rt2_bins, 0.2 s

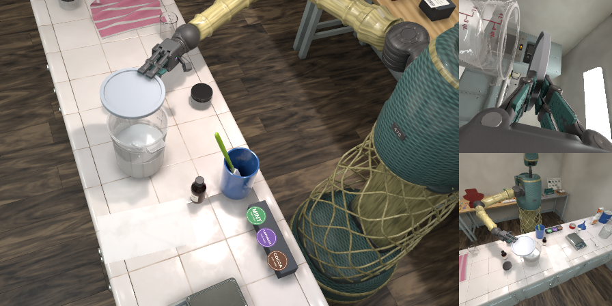R 860 -449 279, 80 59 10, -7 -7 100, 10. Camera 1169 493 1359, -33 -46 -83, -90 42 12

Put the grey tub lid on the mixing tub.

0 121 150 123 130 122 140 255
